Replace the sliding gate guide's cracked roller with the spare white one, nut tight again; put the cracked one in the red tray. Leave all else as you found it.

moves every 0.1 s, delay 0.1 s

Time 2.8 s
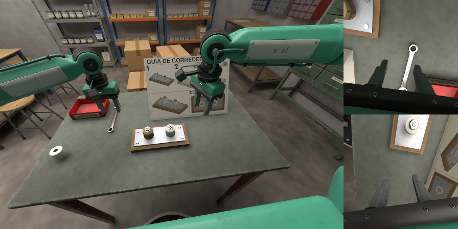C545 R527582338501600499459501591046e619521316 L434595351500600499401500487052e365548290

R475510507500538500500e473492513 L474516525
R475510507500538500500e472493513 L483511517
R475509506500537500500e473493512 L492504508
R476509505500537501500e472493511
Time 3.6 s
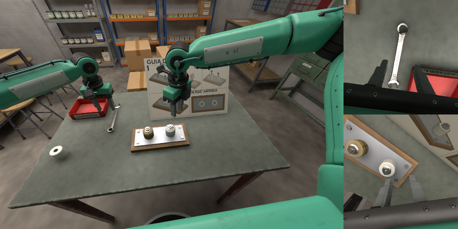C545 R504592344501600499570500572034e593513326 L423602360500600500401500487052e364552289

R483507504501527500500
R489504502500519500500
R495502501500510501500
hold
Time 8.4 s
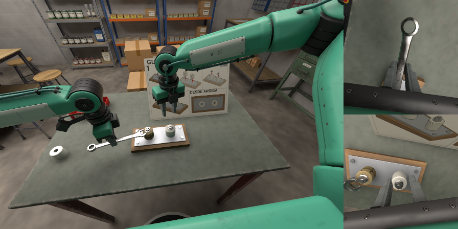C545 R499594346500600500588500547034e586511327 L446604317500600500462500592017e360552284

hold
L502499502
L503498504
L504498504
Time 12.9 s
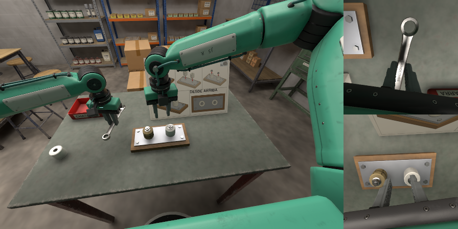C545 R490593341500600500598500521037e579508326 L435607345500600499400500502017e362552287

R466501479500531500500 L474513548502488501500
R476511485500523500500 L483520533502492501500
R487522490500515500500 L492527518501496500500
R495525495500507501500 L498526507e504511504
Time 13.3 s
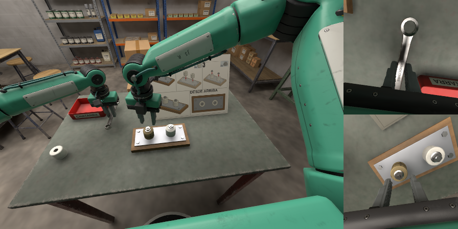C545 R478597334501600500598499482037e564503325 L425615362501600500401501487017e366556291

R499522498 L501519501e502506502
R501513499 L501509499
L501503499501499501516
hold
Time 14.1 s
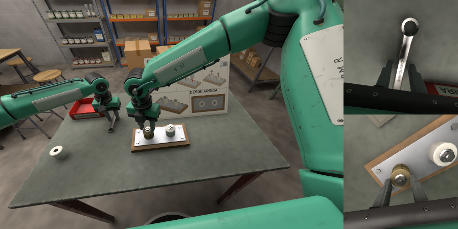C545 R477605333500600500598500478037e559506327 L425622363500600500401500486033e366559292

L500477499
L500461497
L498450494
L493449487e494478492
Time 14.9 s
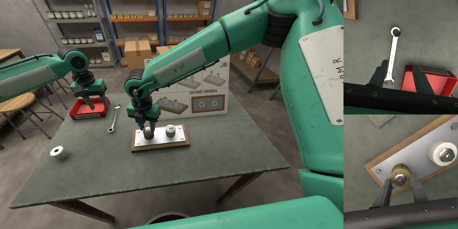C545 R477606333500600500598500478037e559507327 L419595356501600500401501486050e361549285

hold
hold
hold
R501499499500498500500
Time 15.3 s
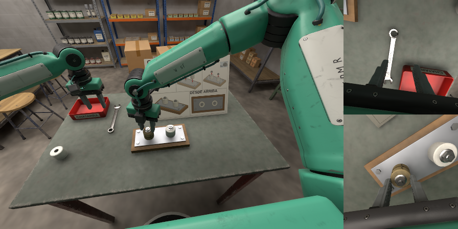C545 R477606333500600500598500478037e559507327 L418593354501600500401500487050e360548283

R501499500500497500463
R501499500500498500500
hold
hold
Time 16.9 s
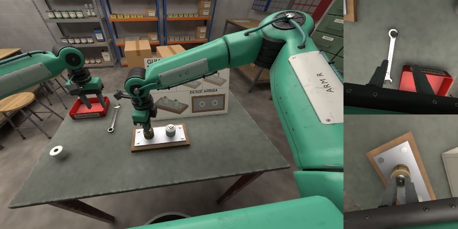C545 R477605333500600500501500600016e566522335 L418593354501600500401500487050e360548283

R502499500500449501500
R502499501501448500500e503512504
R502499501501448500500
R502499501501449500500
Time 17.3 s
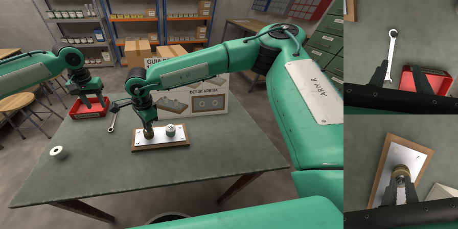C545 R477605333500600500431500572016e568527337 L418593354501600500401501487050e360548283

R502499501501449500500e502510503
R502499501501449500500
R502499501501449500500
R502499501501448500500
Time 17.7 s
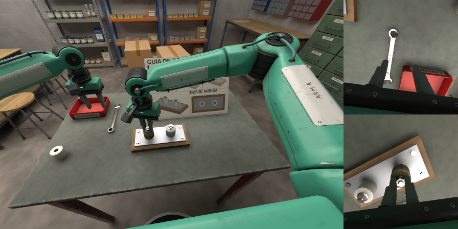C545 R477605333500600500400500495016e569533338 L418593354501600500401500487050e360548283

R502499501500448500500e502508502
R502499501501449500500
R502499501501449501500
R502499501501449501500
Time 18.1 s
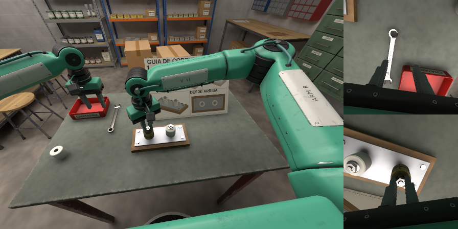C545 R477605333500600500426500433016e569536339 L418593354501600500401501487050e360548283

R502499501501453500500e500506501
R502499501501470500500
hold
hold
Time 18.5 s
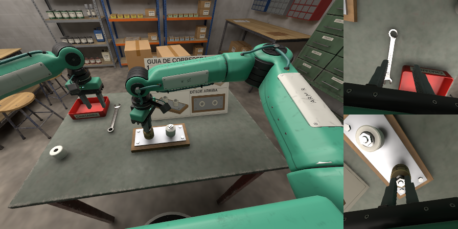C545 R477604333500600500472499404016e570539340 L418593354501600500401501487050e360548283

hold
R501499499500500500500
hold
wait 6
R501499499500500500511
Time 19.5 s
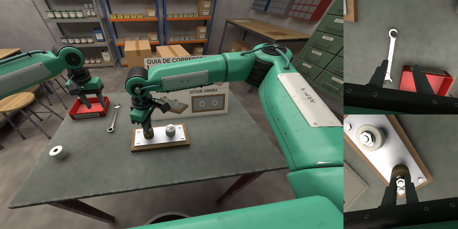C545 R477604333500600499472499404016e569539339 L418593354501600500401500487050e360548283

R502499500
hold
hold
R501499499501505500500
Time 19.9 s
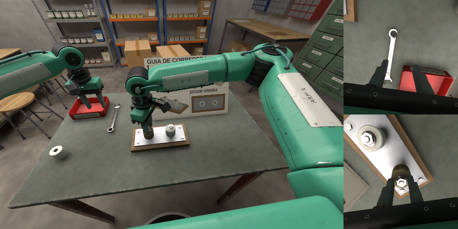C545 R477604333500600499472499404027e570539339 L418593354501600500401500487050e360548283

R501499499501525500500
R501499499500544500500
R501499499499552500500
R501499499500553500500e498491498
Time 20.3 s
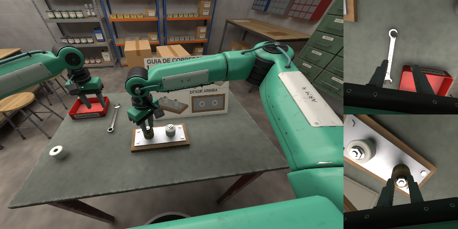C545 R477604333500600500434500425027e569538339 L418593354501600500401500487050e360548283

R501499499500554500500
R501499499500554500500
R501499500500554500500e498491498
R501499499500554500500
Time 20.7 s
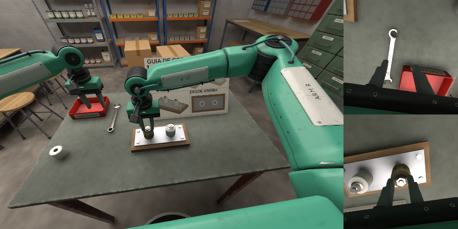C545 R477604333501600500400501496027e569534338 L418592354501600500401500487050e360548283

R501499499500554501500
R501500499500554501500e498490497
R501499499499554500500
R501498499499553500500
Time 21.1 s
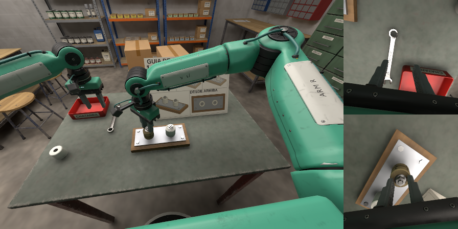C545 R477604333501600500436501577027e568527337 L418592354501600500401500487050e360548283

R501499499500554500500e496487496
R501499499500554500500
R500499498500553500500
R501499499500553500500
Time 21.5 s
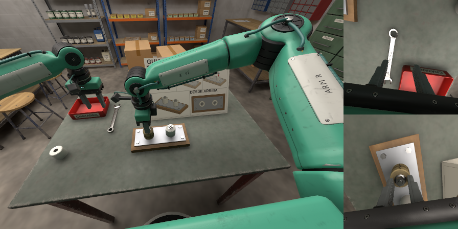C545 R477604333500600500500500600027e567523335 L418593354501600500401500487050e360548283

R501499499500554500500e495485494
R501499499500555500500
R501499499500554500500
R501499499500553500500
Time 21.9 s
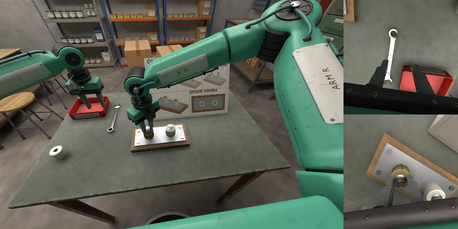C545 R477604333500600500579500561027e564515332 L418593354501600500401500487050e360548283

R501499499500553500500
R501499498500554500500e490482491
R501499499500554500500
R501499499500554500500
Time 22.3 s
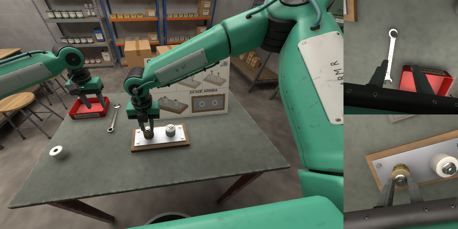C545 R477605333500600500600500496027e561510329 L418593354500600500401500487050e360548283

R501499499500554500500
R501499499500548500500
R501499499500529500500
R501499499500510500500
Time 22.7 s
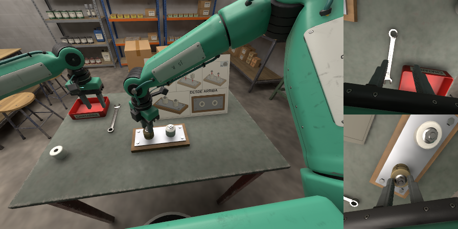C545 R477605333500600500571500430027e557502324 L418593354501600500401500487050e360548283

hold
hold
R501499499500500500473
hold
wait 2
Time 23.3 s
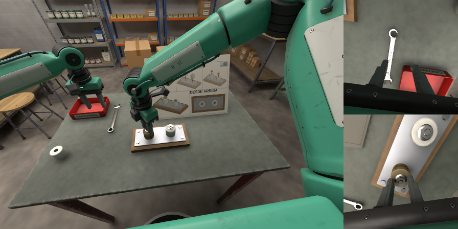C545 R477605333500600500569500427027e556501324 L418593354501600500401500487050e360548283

hold
hold
hold
hold
R501500499500495500500
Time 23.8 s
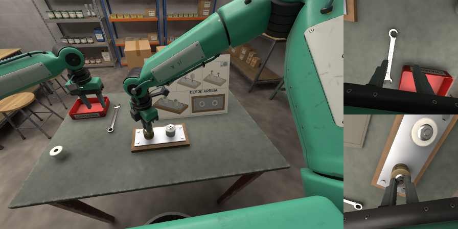C545 R477605333500600500569500427016e556501324 L418593354501600500401500487050e360548283

R501500499500475500500e504510506
R501499499500456500500
R501499499500448500500
R501499500500447501500
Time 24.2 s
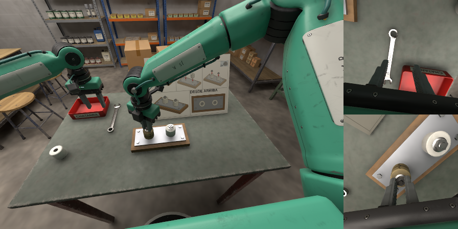C545 R477604333501600500593499464016e559504326 L418592354501600500401501487050e360548283

R501499500500447501500
R501499500500446501500e508518510
R501499500500446501500
R501499500501447501500
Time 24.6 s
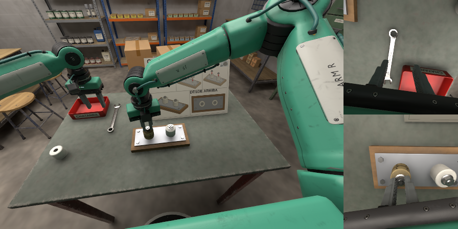C545 R477604333501600500591500542016e563512331 L418592354501600500401500487050e360548283

R501499500501447501500
R501499500500447501500
R501499500500447500500e504517507
R501499500501447501500
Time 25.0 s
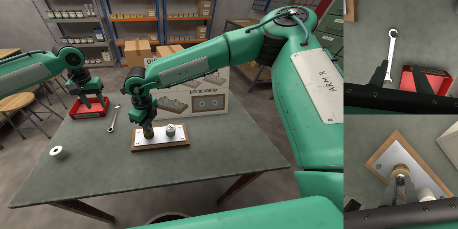C545 R477604333501600500534500594016e566520334 L418593354501600500401500487050e360548283

R501499500500446501500
R501499500500447500500e501512504
R501499500501446500500
R501499500500446500500
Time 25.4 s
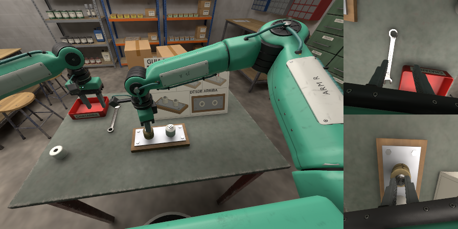C545 R477604333501600500456500590016e567525336 L418593354501600500401500487050e360548283

R501499500500447500500
R501499500500447501500e502511503
R502499499500447501500
R502499499501447500500
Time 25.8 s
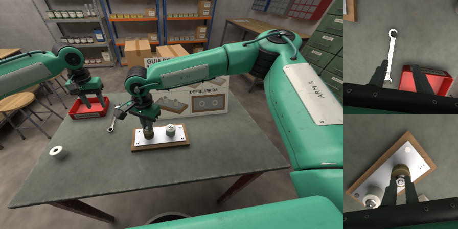C545 R477604333500600500405500531016e568531338 L418592354501600500401501487050e360548283

R502499499501446500500
R502499499500446500500e502511503
R502499500500447500500
R502499500500447500500
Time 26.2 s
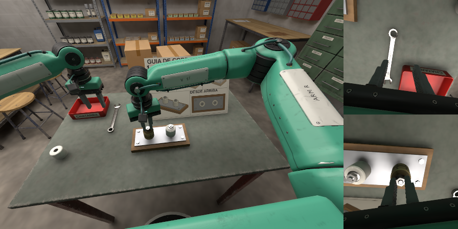C545 R477604333500600500412500453016e569535339 L418593354501600500401501487050e360548283

R503499500500447500500e500507501
R503499500501451500500
R503499500501470500500
hold
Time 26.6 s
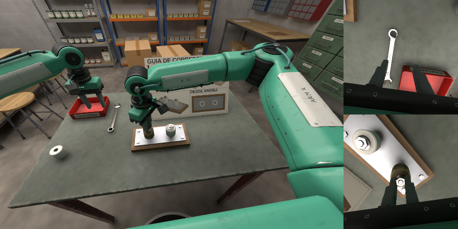C545 R477604333500600500465500406016e570538339 L418592354501600500401501487050e360548283

hold
R501499499500500500500
hold
hold
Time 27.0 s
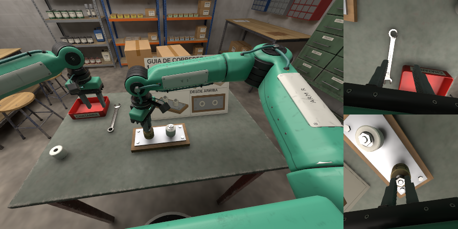C545 R477604333500600500469500405016e569539340 L418592354501600500401500487050e360548283

L501499499
hold
R502499499500501500511
R503499500
hold
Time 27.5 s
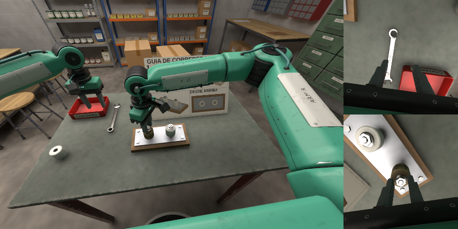C545 R477604333500600500468500405027e569539339 L418592354501600500401500487050e360548283

hold
R501500499500510500500
R501500499500531500500
R501499499500548500500
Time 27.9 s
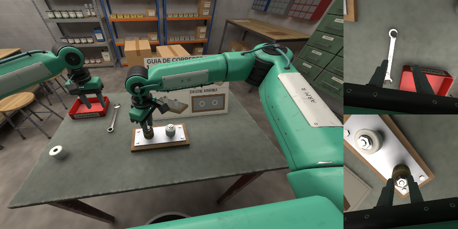C545 R477604333500600500457500410027e570539339 L418592354501600500401500487050e360548283

R501498499500553500500e498491498
R501499499500554500500
R501499498500554500500
R500499499500553500500
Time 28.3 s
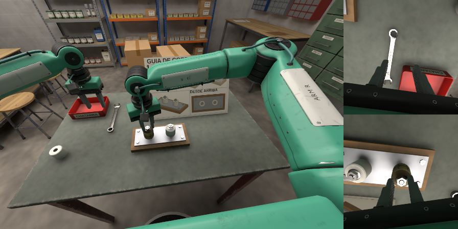C545 R477604333501600500406501467027e569535339 L418592354501600500401500487050e360548283

R501499499500554500500e498490498
R501499499500554500500
R501499499500554501500
R501500499500554501500e498490497
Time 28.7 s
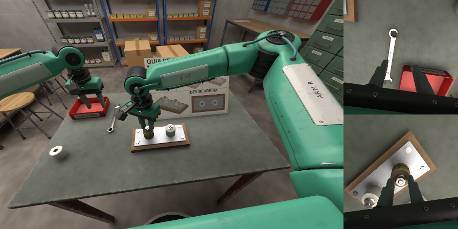C545 R477604333501600500411501545027e568531338 L418592354501600500401500487050e360548283

R501499499500554500500
R501498499500553500500
R501499499500553500500e497489496
R501499499500554500500
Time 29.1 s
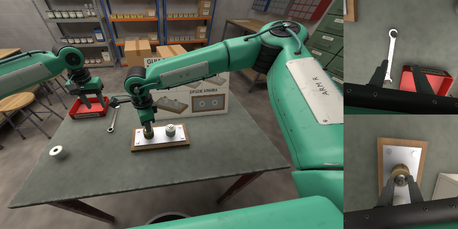C545 R477604333501600500481500598027e567524336 L418592354501600500401500487050e360548283

R500499499500554500500
R501499499500554501500e496486495
R501499499500553501500
R501499499500554500500
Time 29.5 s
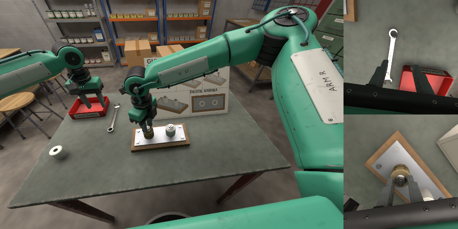C545 R477604333500600500548500587027e566520334 L418592354501600500401500487050e360548283

R501499499499554500500e493485493
R501499499499554500500
R501499499500554500500
R501499498500553500500
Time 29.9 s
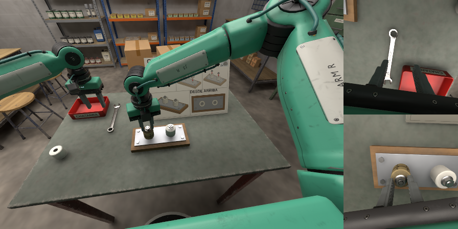C545 R477604333500600500597500525027e563513331 L418592354501600500401500487050e360548283

R501499498500554500500
R501499499500554500500
R501499499500553500500e487481488
R501499499500543500500
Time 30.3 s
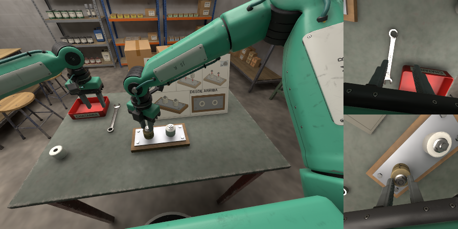C545 R477604333500600500585500448027e560505326 L418592354501600500401500487050e360548283

R501499499500523500500
hold
hold
hold
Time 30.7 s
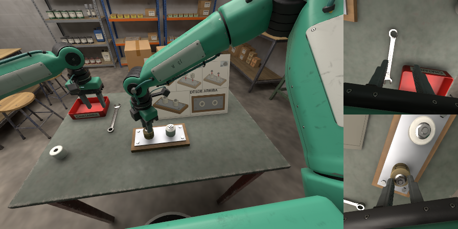C545 R477604333500600500566500425027e557501323 L418593354501600500401500487050e360548283

R501499499500500500473
hold
hold
hold
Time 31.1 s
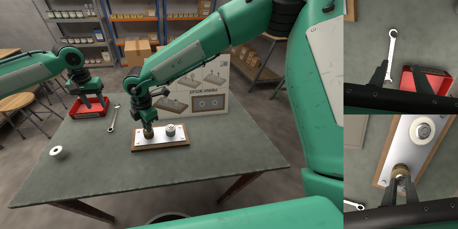C545 R477604333500600500566500424017e557501323 L418592354501600500401500487050e360548283

R501499499500489500500
R501499499500468500500
R501499499500453500500
R501499500500448500500
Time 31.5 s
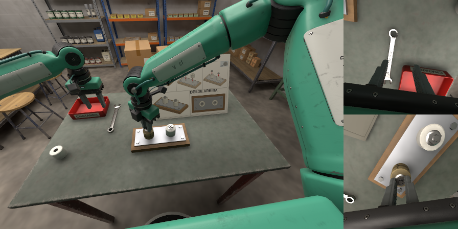C545 R477604333501600500586500448016e558503325 L418592354501600500401500487050e360548283

R501499500500447501500
R501499500500446501500
R501499500501446501500e507518509
R501499500501446501500
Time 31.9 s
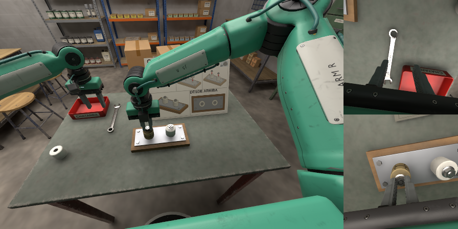C545 R477604333501600500594500535016e563513331 L418592354501600500401500487050e360548283

R501499500500447501500
R501499500500447501500
R501499500501446501500e504516506
R500499500501446501500
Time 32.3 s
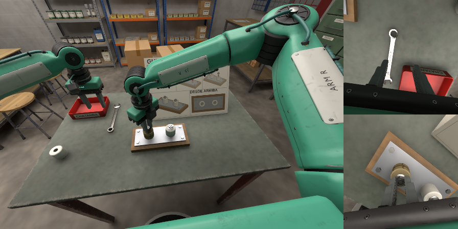C545 R477604333500600500540500592016e566520334 L418592354501600500401500487050e360548283

R500499500500446500500
R501499500500446500500
R501499500500446501500e503514505
R501499500500446501500
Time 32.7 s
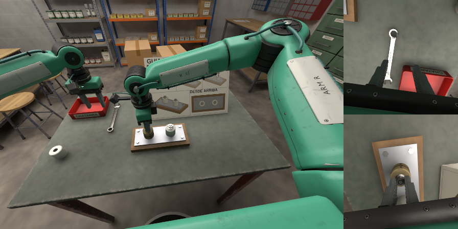C545 R477604333501600500471500596016e567525336 L418592354501600500401501487050e360548283

R501499499500446501500
R501499499500447501500e502512503
R501499499500447501500
R501499499501446500500
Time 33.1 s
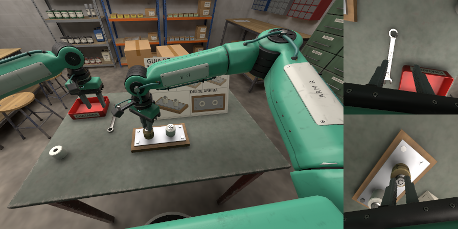C545 R477603333500600500411501545016e568530337 L418592354501600500401500487050e360547283

R501499499501446500500
R502499499500446501500e502508502
R502499499500446500500
R502499499500446500500
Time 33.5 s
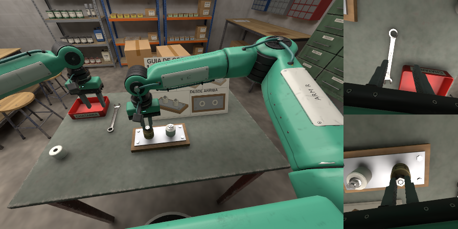C545 R477604333500600500406500467016e569534338 L418592354501600500401501487050e360548283

R502499499500447500500
R503499499501446500500
R503499499501456500500
R503499500500477500500
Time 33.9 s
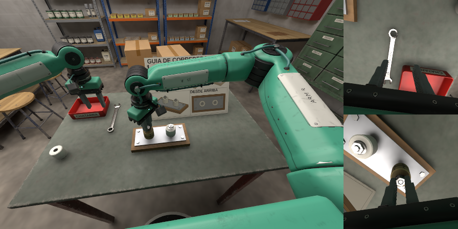C545 R477603333500600500457500410016e570539339 L418592354501600500401501487050e360548283

hold
hold
hold
R501499499500500500500
hold
